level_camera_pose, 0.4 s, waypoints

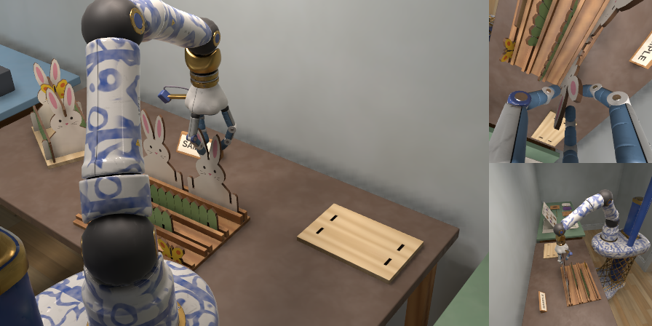R -110 774 1239, -1 100 -2, 59 2 81, 36, tips 0 -26 146, 22 13 147, -22 13 147. Base. Camera 1765, -2 56 83, 100 4 0
R472694560499600498559502581036t500500500i500500500m500500500 B500500500

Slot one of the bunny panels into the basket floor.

R472703560499600498558502581023t500506500i494496500m506496500
